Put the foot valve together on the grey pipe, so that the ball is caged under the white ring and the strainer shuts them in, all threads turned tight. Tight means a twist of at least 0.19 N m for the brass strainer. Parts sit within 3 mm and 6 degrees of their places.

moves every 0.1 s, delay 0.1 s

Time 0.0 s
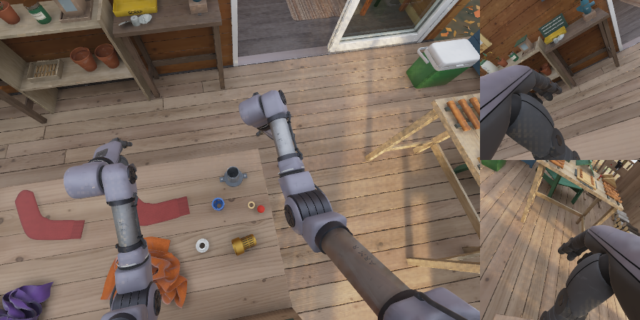C569 R534686345493599509599508491096t515488623i526605624m505606625r484606622l460602603e542632266 L411665311504599509536507407096t515512623i526395624m505394625r484394622l460398603e441650213

hold
B500498501
B500493502
B500485504
B500477506
B501469509
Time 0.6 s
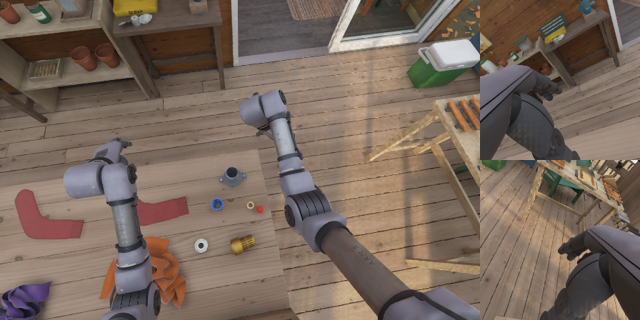C569 R535686346493599509599508491096t515488623i526605624m505606625r484606622l460602603e543632266 L412665311504599509536507407096t515512623i526395624m505394625r484394622l460398603e442650213

B501462511
B501455513
B501449515
B501444516
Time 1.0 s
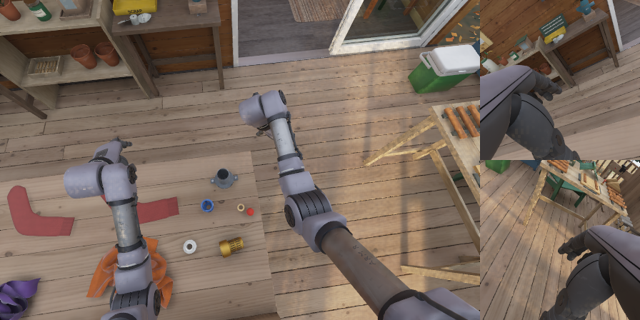C569 R536687346493599509599508493096t515488623i526605624m505606625r484606622l460602603e547633267 L414665309504599510538507408096t515512623i526395624m505394625r484394622l460398603e447651212

B501438518
B501433519
B502431519
B502428520
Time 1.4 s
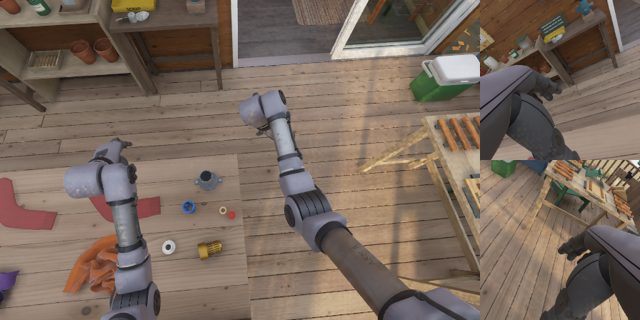C569 R539684354493599509599508492096t515488623i526605624m505606625r484606622l460602603e550630276 L416663319504599509537507407096t515512623i526395624m505394625r484394622l460398603e450648221

B502427521
B502425522
B502426522
B502426521
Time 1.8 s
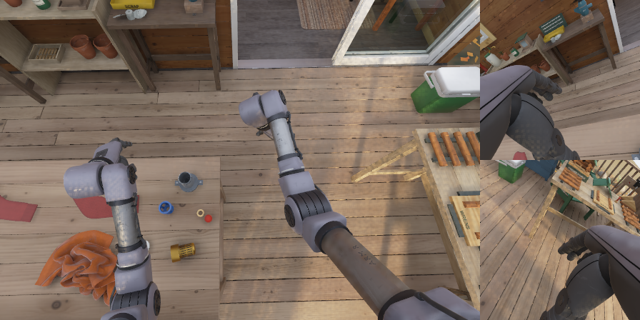C569 R537687349493599509599508493096t515488623i526605624m505606625r484606622l460602603e549633271 L415666313504599510538507408096t515512623i526395624m505394625r484394622l460398603e449651216

B502428521
B502429520
B502433519
B502437518
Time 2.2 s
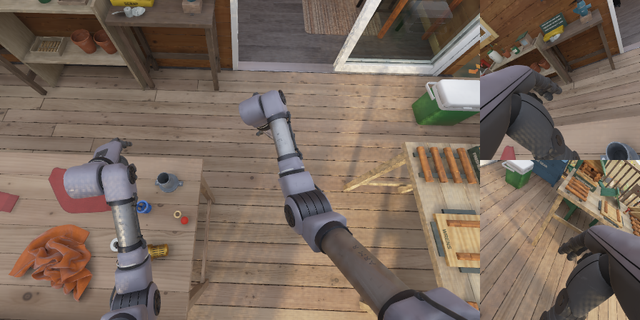C569 R541688348493599509599508492096t515488623i526605624m505606625r484606622l460602603e552634270 L418666313504599510537507407096t515512623i526395624m505394625r484394622l460398603e452652215

B501441517
B501445516
B501451514
B501458512
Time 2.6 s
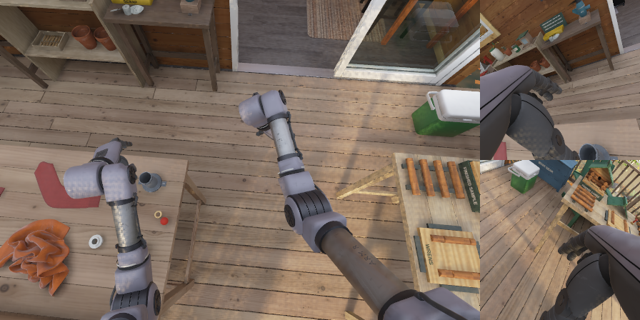C569 R533686351493599509599508492096t515488623i526605624m505606625r484606622l460602603e544632272 L411665315504599509537507407096t515512623i526395624m505394625r484394622l460398603e443650218

B500465510
B500472508
B500480506
B501487504
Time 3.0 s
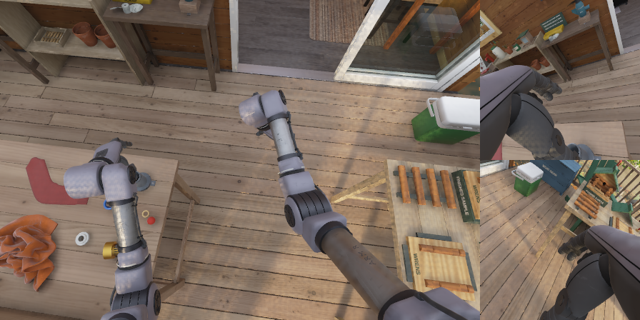C569 R537685349493599509599508490096t515488623i526605624m505606625r484606622l460602603e545631269 L414664315504599509535507407096t515512623i526395624m505394625r484394622l460398603e444649217

hold
hold
hold
hold
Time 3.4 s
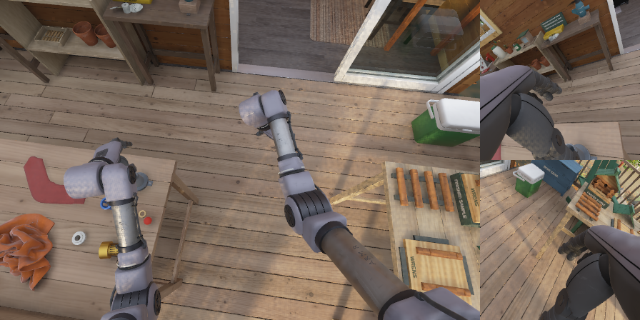C569 R533687346493599509599508491096t515488623i526605624m505606625r484606622l460602603e541634267 L410666312504599509536507407096t515512623i526395624m505394625r484394622l460398603e439652214

hold
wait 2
Lm500501500
Lm500515500r501508501l500501501
Lm500547485r503538496l504520506
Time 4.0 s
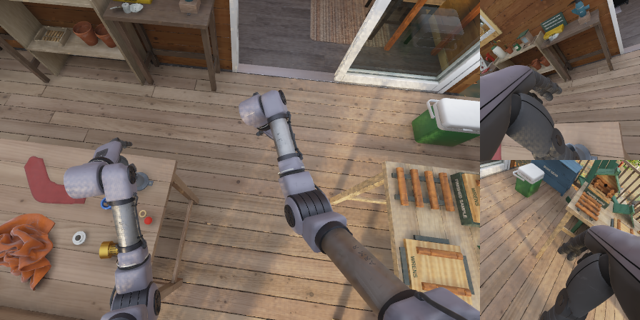C569 R533687346493599509599508491096t515488623i526605624m505606625r484606622l460602603e541634267 L410666312504599509536507407096t515512623i526395624m505398625r484395622l460398603e440651214

Lm500555465r505562470l511551497
Li500501500m500542453r504553450l512561470
Lm500518464r501527454l508540452
Lr500505473l502514463
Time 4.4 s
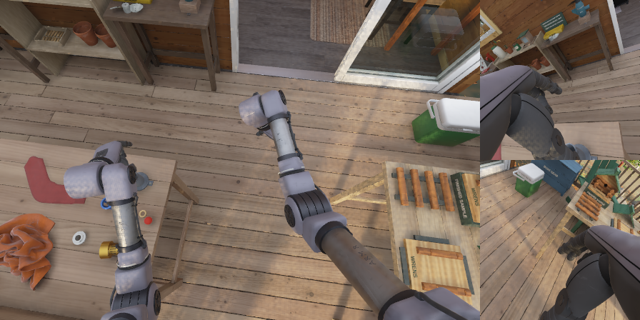C569 R533687346493599509599508491096t515488623i526605624m505606625r484606622l460602603e541634267 L410666312504599509536507407071t515512623i526396625m505455580r489460577l473463578e440651214

Li500499500
Lr500500496l500500495
L496504497501496499500t500497501i499508501r500500498
L488510492504490497500t500493501i499512501
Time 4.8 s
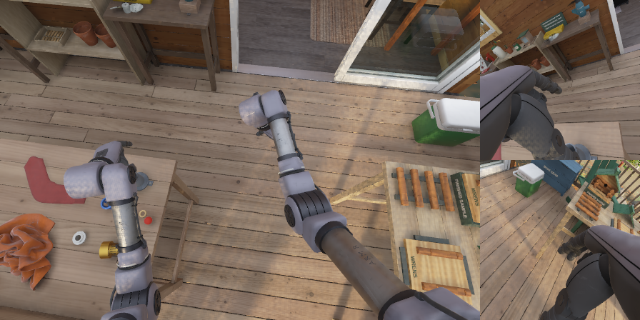C569 R533687347493599509599508491096t515488623i526605624m505606625r484606622l460602603e541634267 L410666312505599510538508408070t515512623i526397625m505457575r489460567l473463561e439652213

L479518485507483495500t500490501i499511500
L472523480509477493500t500489501i499509500
L469528477510473491500t500490500
L467529477511471491500t500495500i500506500
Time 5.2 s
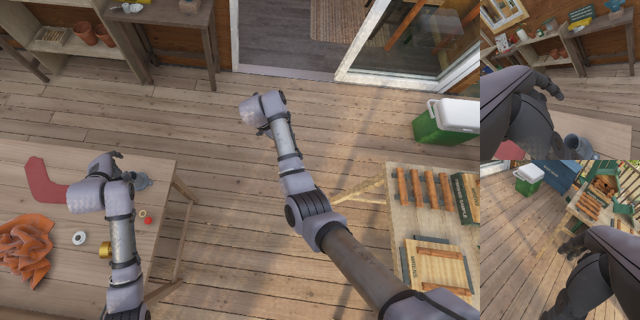C569 R533687346493599509599508491096t515488623i526605624m505606625r484606622l460602603e541634267 L399675305509597524565512425050t515499625i524411626m505457575r489460566l473463560e433652199

L467529477512470492500t500496500
L466530476512470491500t500499500i500501500
L467530476512470491500t500491500i499508500m500500499r500500499l500499499
L467531476512469491500t499500500i500501500r500499500
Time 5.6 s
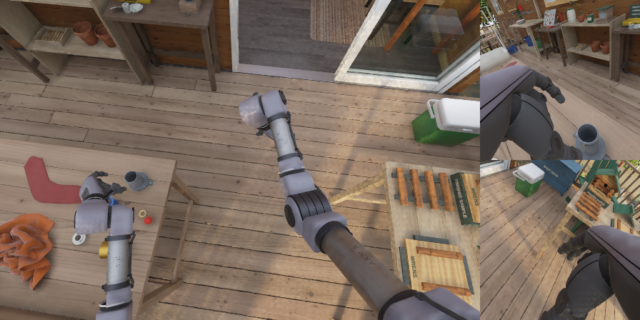C569 R533687346493599509599508491096t515488623i526605624m505606625r484606622l460602603e541634267 L387686297508591541589512456045t515496625i524414626m505457575r489460566l473463560e429651189

L468530476511470491500t500501500r500500501
L468530477511470491500t500501500r500500501
L469528478511471492500m500500501
L472527480511473492500
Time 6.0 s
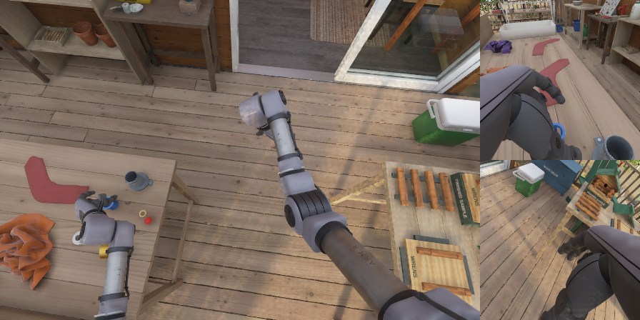C569 R533687346493599509599508491096t515488623i526605624m505606625r484606622l460602603e541634267 L371700286496582558600502503042t515493625i524415625m505457574r489460566l473462559e426650183

L476523482509476493500
L480518486507481494500
L488511492504488496500
L494505496502494498500
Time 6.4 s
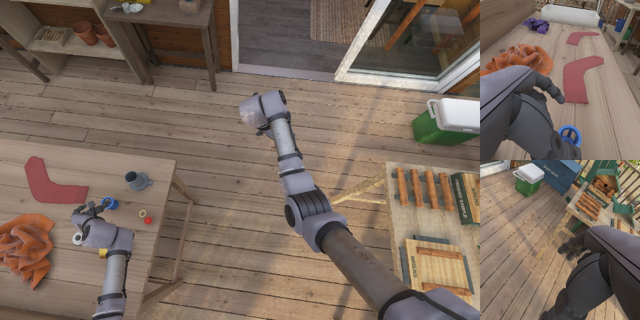C569 R533687346493599509599508491096t515488623i526605624m505606625r484606622l460602603e541634267 L363707281487576564595492530042t515493625i524415625m505457575r489460566l473462559e424649185

hold
L500500500
hold
R500502500 L500502500
R500509500e500509500 L500509500e500509500
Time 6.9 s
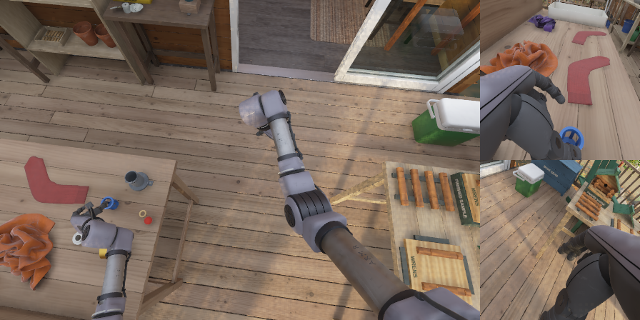C569 R533688346493599509599508491096t515488623i526605624m505606625r484606622l460602603e541634267 L362708280486576564595491531042t515493625i524415625m505457575r489460566l473462559e424649185

R500517500e500518500 L500518500e500518500
R500524500e500523500 L501524500e501523501
R500527500e500522501 L500526500e501523502
R500525500e500522500 L500525500e501522501
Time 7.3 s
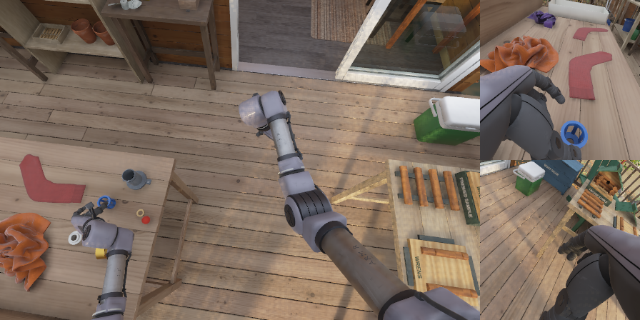C568 R529691350493599509599508492096t515488623i526605624m505606625r484606622l460602603e538635271 L359711284486576564595491531042t515493625i524415625m505457575r489460566l473462559e422651189

R500520500e500522500 L500521500e500521500
R500515500e500522499 L500515500e499521497
hold
hold
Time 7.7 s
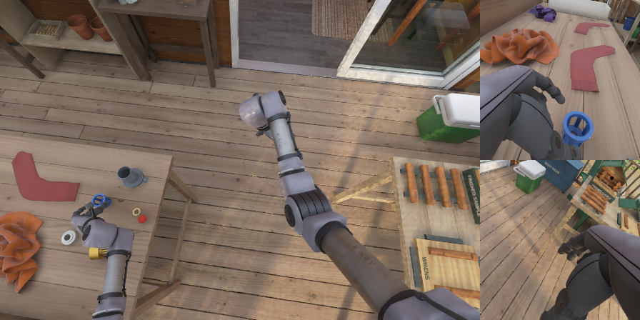C569 R533687348493599509599508491096t515488623i526605624m505606625r484606622l460602603e540634268 L362707282486576564595491531042t515493625i524415625m505457575r489460566l473462559e423650187

hold
hold
hold
L495508505
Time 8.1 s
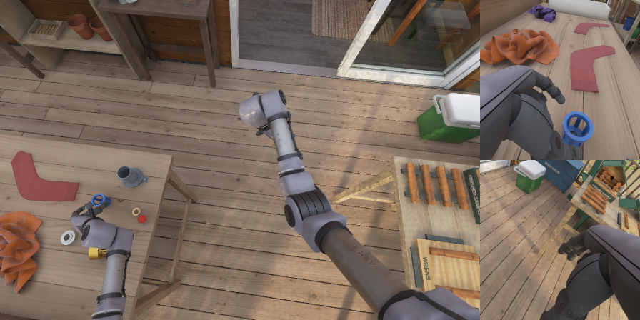C569 R533686348493599509599508491096t515488623i526605624m505606625r484606622l460602603e540633268 L362706282486576564595491531042t515493625i524415625m505457575r489460566l473462559e423648187

L491515510500500501500
L491517512
L493517511
L496516510
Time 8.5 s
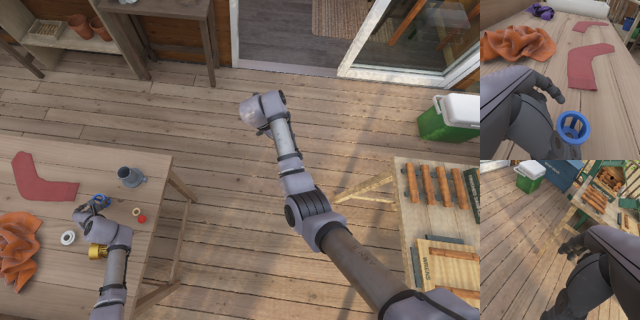C569 R533686348493599509599508491096t515488623i526605624m505606625r484606622l460602603e540633268 L358713287486575564595492531042t515493625i524415625m505457575r489460566l473462559e423649195

L497514509
L499509506
hold
hold
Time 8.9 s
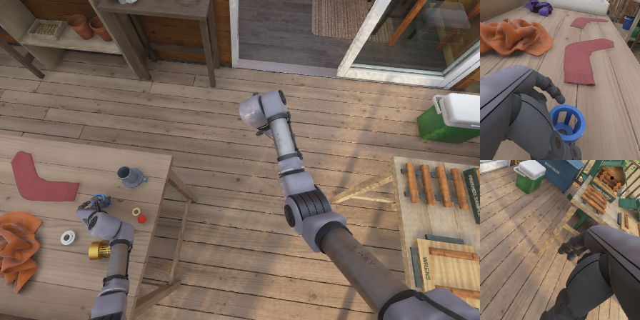C569 R533686348493599509599508491096t515488623i526605624m505606625r484606622l460602603e540633268 L358717289486575564595492531042t515493625i524415625m505457575r489460566l473462559e423649200

Li500502500
Lt500497500i500506500
Lt500493500i499509500
Lt500490500i499510500
Lt500491500i500505500
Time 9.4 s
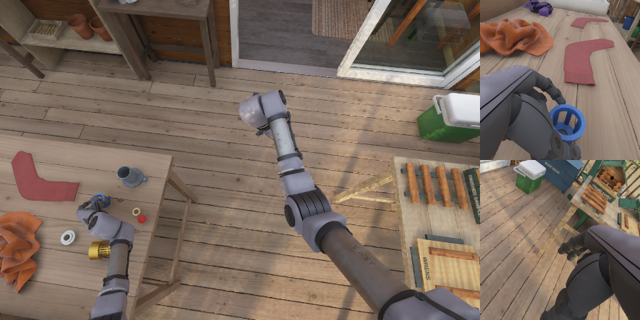C569 R533686348493599509599508491096t515488623i526605624m505606625r484606622l460602603e540633268 L358717289486575564595492531034t515489625i523422625m505457575r489460566l473462559e423649200

Lt500502500i500502500
Lt501498499i500506499m500500498r500500498l500500499
Lt501495499i499509498m500500497r500500497l500500497
Li500507499m500500497r500500497
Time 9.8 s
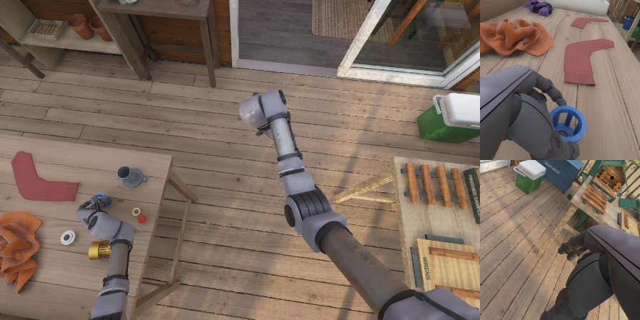C569 R533686348493599509599508491096t515488623i526605624m505606625r484606622l460602603e540633268 L358717289486575564595492531033t515489624i523424625m505457574r489460565l473462559e423649200

Lt500490499i499509499m500500497r500500497
Lm500500497r500500497l500500498
Lt501490500m500500497r500500497l500500498
Lm500500497r500500497l500500498
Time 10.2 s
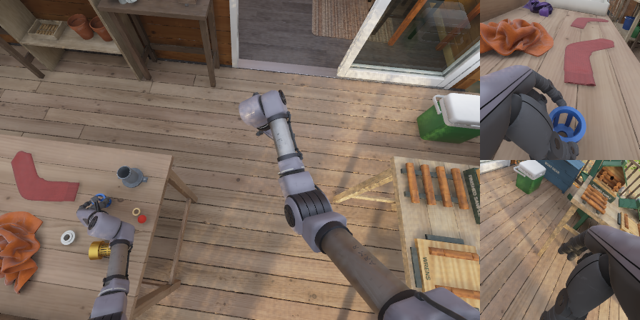C569 R533686348493599509599508491096t515488623i526605624m505606625r484606622l460602603e540633268 L358717289486575564595492531032t514487624i523425626m505457570r489460561l473462555e423649200

L500498500t502491500m500500497r500499497l500499498
L500489500
L502479501m500500497r500499498l500499498
L509473503
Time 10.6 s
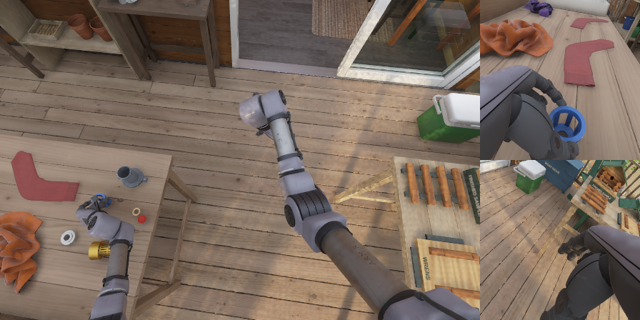C569 R533686348493599509599508491096t515488623i526605624m505606625r484606622l460602603e540632268 L358714289486575564595492531032t514487625i523425626m505457566r488459558l473461553e423649198

L518472506
L527470509m500499498r500499499l500499499
L531470511
L532471511
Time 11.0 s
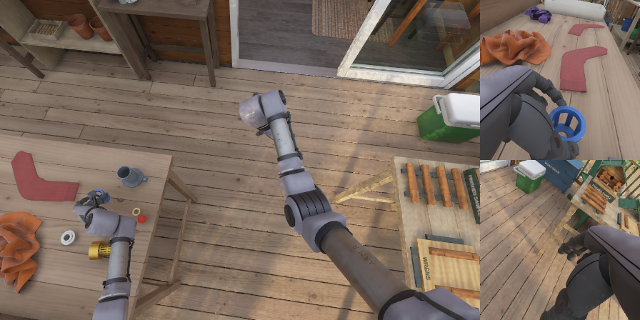C569 R533687348493599509599508491096t515488623i526605624m505606625r484606622l460602603e540632268 L366702292486576564595492531032t514487625i523425626m505456564r488458557l472460552e428650195

L529475510
L523479508
L517484506
L509491504
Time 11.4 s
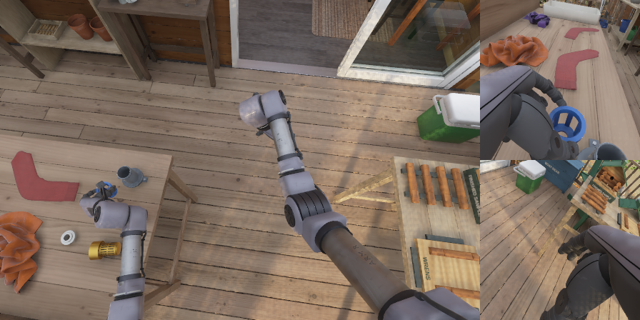C569 R533686348493599509599508491096t515488623i526605624m505606625r484606622l460602603e540632268 L376692295485576564595492531032t514487625i523425626m505456563r488458556l472460551e434652196

hold
hold
L500500500
L501500502
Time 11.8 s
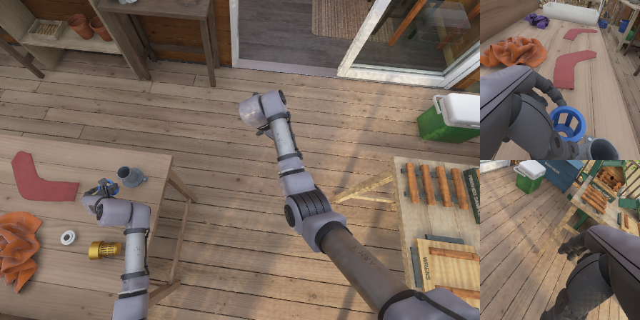C569 R532686348493599509599508491096t515488623i526605624m505606625r484606622l460602603e540633268 L378690296485576564595492531032t514487625i523425626m505456563r488458556l472460551e436652196

L502500511500500501500
L504500523
L505500534501500501500
L506500536501500501500
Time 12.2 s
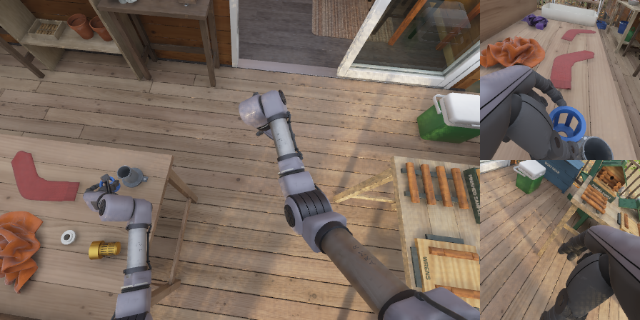C569 R533686348493599509599508491096t515488623i526605624m505606625r484606622l460602603e540632268 L380690303485575564595493531032t514487625i523425626m505456563r488458556l472460551e438652205

L505501531501500501500
L504503525
L502509515
L501513507
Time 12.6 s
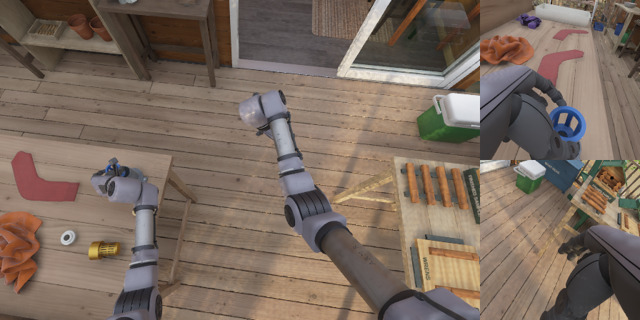C569 R533686348493599509599508491096t515488623i526605624m505606625r484606622l460602603e540633268 L381691314484574565595494531032t514487625i523425626m505456563r488458556l472460551e440651214

L501510502t503491499m500499500r500499499
hold
L500500500
hold
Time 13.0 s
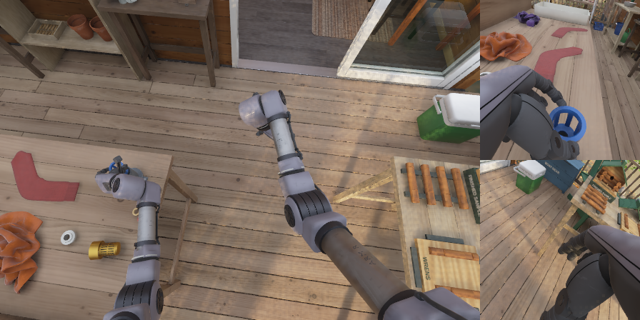C569 R533686348493599509599508491096t515488623i526605624m505606625r484606622l460602603e540633268 L382694316484574565595494531033t516487624i523424626m505455563r488457556l472460551e440651216

hold
hold
L500501500
L500503500499500500500
L499505500498500499500
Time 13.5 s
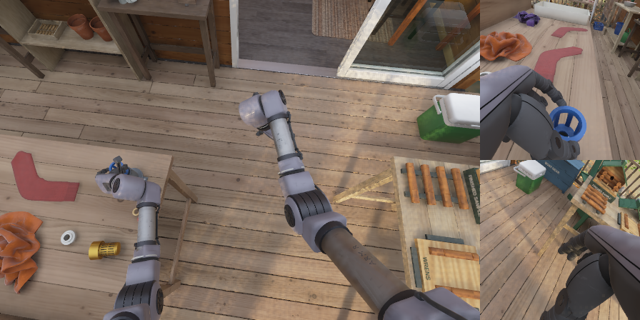C569 R533686348493599509599508491096t515488623i526605624m505606625r484606622l460602603e540633268 L382695316484575565595494531033t516487624i523424626m505455563r488457556l472460551e440651216

L500506500t500491499
L500506500
L500506500
L500506500
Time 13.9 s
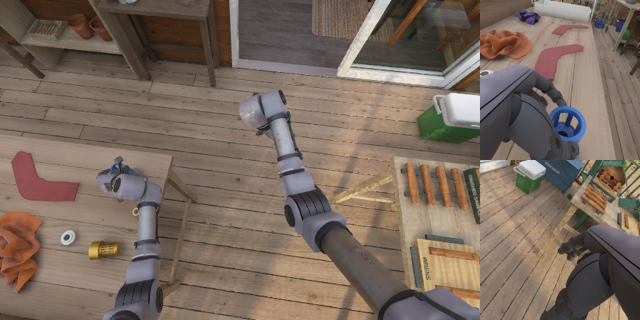C569 R533686348493599509599508491096t515488623i526605624m505606625r484606622l460602603e540633268 L382697316485576564595494531033t515487624i523425626m505455563r488457556l472460551e440650217

L500505500
L500506500
L500506500
L500506500
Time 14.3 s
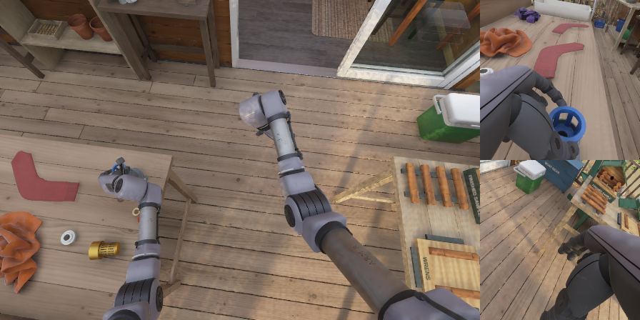C569 R533686348493599509599508491096t515488623i526605624m505606625r484606622l460602603e540633268 L382700316485576564595493531032t515487624i523425626m505455563r488457556l472460551e440650218

L500505500
L500506499
L500506499
L500506500
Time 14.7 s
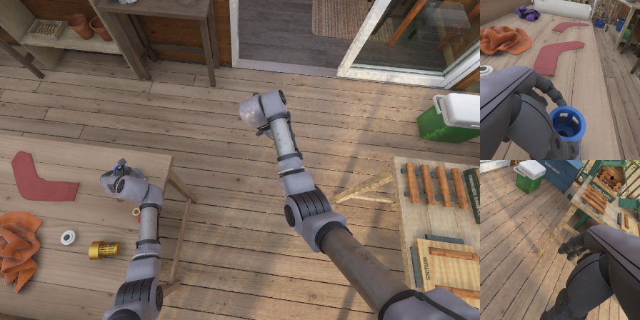C569 R533686348493599509599508491096t515488623i526605624m505606625r484606622l460602603e540633268 L382702316485576564595494531032t515487624i523425626m505455563r488457556l472460551e440650218

L500506501
L500506500
L500506500
L500506500
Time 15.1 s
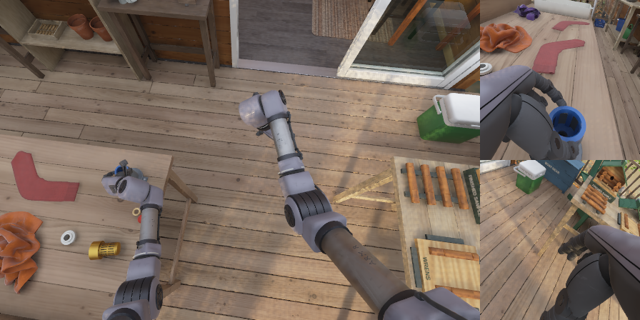C569 R533686348493599509599508491096t515488623i526605624m505606625r484606622l460602603e540633268 L382705316485576564595494531032t515487624i523425626m505455563r488457556l472460551e440650219

L500505500
L500505500
L500505500
L499503500
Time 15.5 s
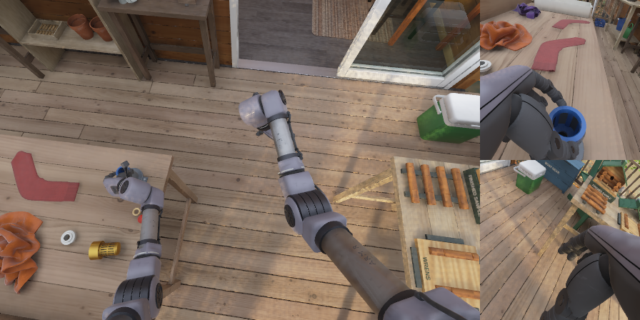C569 R532686348493599509599508491096t515488623i526605624m505606625r484606622l460602603e540633268 L382707316485575564595493531032t515487624i523425626m505455563r488457556l472460551e440650219

L500500500
hold
hold
hold
hold
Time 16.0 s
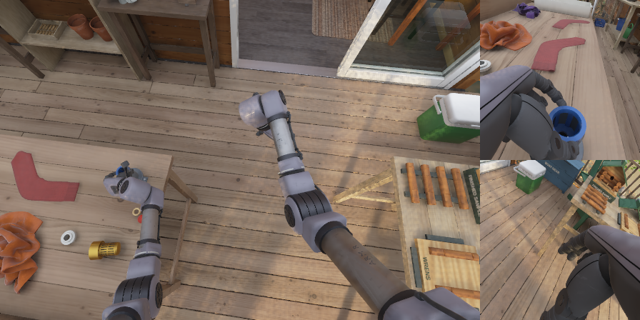C569 R533686348493599509599508491096t515488623i526605624m505606625r484606622l460602603e540633268 L382707316485576564595493531032t515487624i523425626m505455563r488457556l472460551e440650219

hold
Lt501492500
L499500500t501497500i500504500
Lt500501500i500499500
hold
Li500499500
Lt500501500i500499500
Lt500502500i500498500
L502491494t500505500i501495500m500501502r500501502l500501501
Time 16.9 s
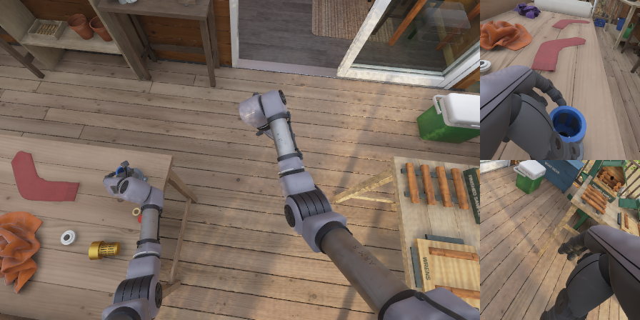C569 R533686348493599509599508491096t515488623i526605624m505606625r484606622l460602603e540633268 L381707316485576564595493531036t515490624i523422626m505455563r488457556l472460551e439650219

L504480487t500498500i500501500m500502511r501503510l501502508
L508477478t500494500i500504500
L510480473t500494500m500500508
L512491469t500495500r500500503
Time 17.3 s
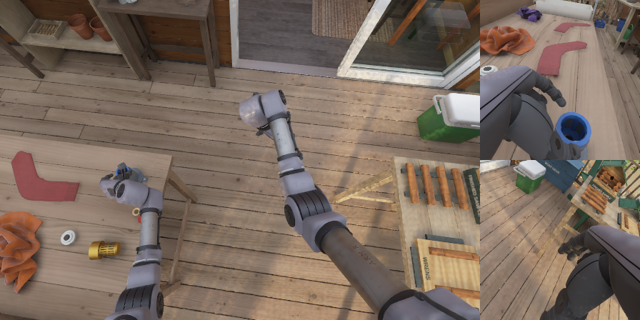C569 R532686348493599509599508491096t515488623i526605624m505606625r484606622l460602603e540633268 L384700309485576564595493531032t515488624i523423626m505457573r489460565l473462558e442652209

L515503466500499499500t500496500r500500501
L519513461i500504499
L522517456500499499500t500501500i500500499
L523519452t500499500i500499500
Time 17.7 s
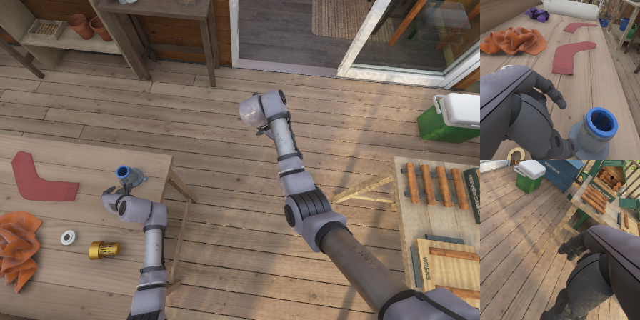C569 R533686348493599509599508491096t515488623i526605624m505606625r484606622l460602603e540632268 L390701295485576563595493532027t515483624i523426625m505456574r489460566l473462559e448653193

L523519452501499499500
L522519453501499498500
L522518455
L518515462
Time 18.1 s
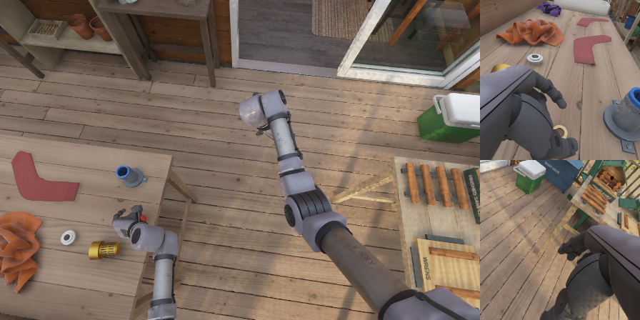C569 R533687348493599509599508491096t515488623i526605624m505606625r484606622l460602603e540632268 L400709275485576564594490533028t515483624i523424626m505456574r489460566l473462559e455650176

L514512470500500499500
L509508482
L504503493
hold
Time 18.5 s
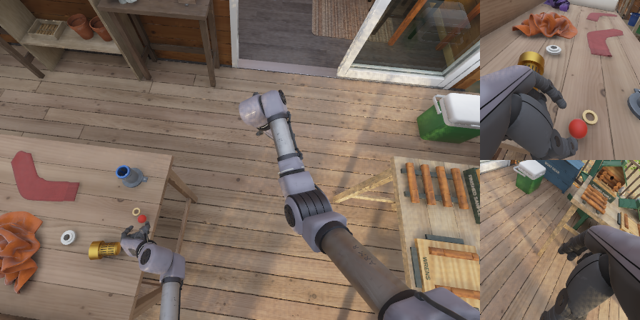C569 R533687348493599509599508491096t515488623i526605624m505606625r484606622l460602603e540632268 L405713264486576564594490533027t515483624i523424626m505456574r489460566l473462559e458648169

hold
L494508506
L490517512
L489520515
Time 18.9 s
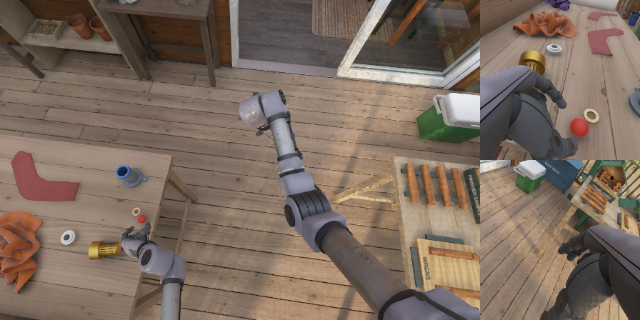C569 R533687348493599509599508491096t515488623i526605624m505606625r484606622l460602603e540633268 L404715265486576564594490533027t515483624i523424626m505456574r489460566l473462559e456649172

L492519513
L495518511
L496516511
L499509507
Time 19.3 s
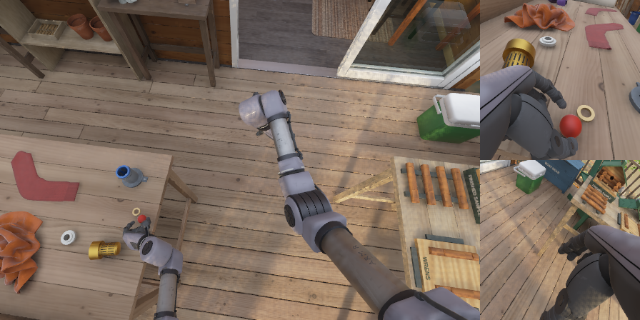C569 R532686348493599509599508491096t515488623i526605624m505606625r484606622l460602603e540633268 L401723271486576564594490533027t515483624i523424626m505456574r489460566l473462559e452651180

hold
hold
Lt500499500i500502500
L500500500t500495500i500505500
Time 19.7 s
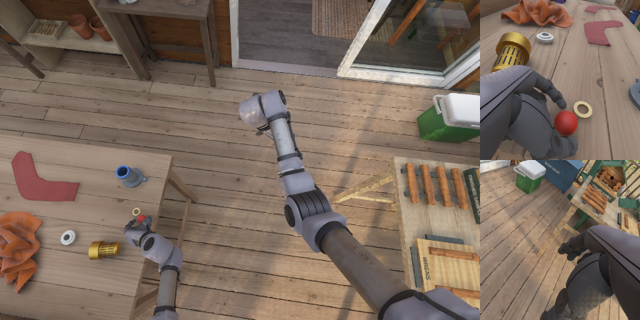C569 R532687348493599509599508491096t515488623i526605624m505606625r484606622l460602603e540633268 L401725272486576564594490533027t515483624i523425626m505456574r489460566l473462559e452651180

Lt499492500i499508500
Lt499490500i499507500
Lt500496499i500504499m500500499r500500499
Lt501493498i499507498m500500497r500500497l500500497
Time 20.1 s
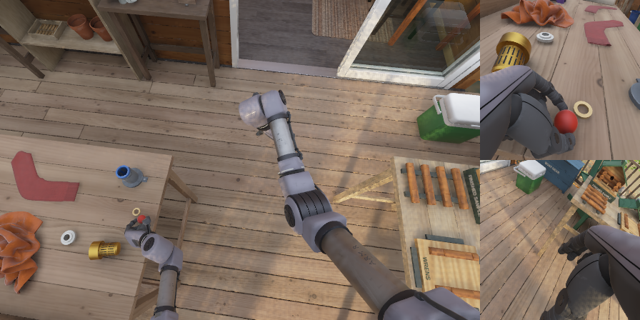C569 R533686348493599509599508491096t515488623i526605624m505606625r484606622l460602603e540633268 L401725272486576564594490533017t514476625i522431626m505456574r489460566l473462559e452651180

Li499508498
Lt501493499m500500497r500500497
Li499508498m500500497r500500497l500500498
Lm500500497l500500498
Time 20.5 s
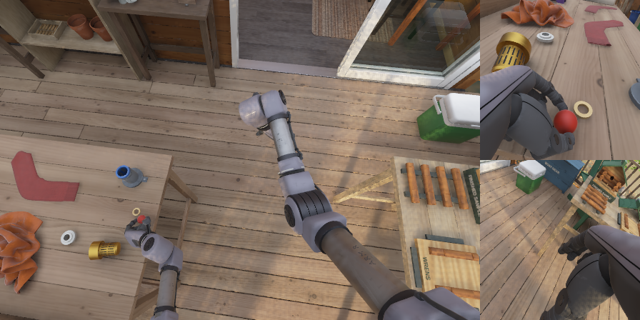C569 R533686348493599509599508491096t515488623i526605624m505606625r484606622l460602603e540633268 L401725272486576564594490533017t514476624i522432625m505456570r489460562l473462556e452651180

Lm500500497r500500497l500500498
L499498500t502492499m500500497l500499498
L499488502m500500497r500499497l500499498
L498478505
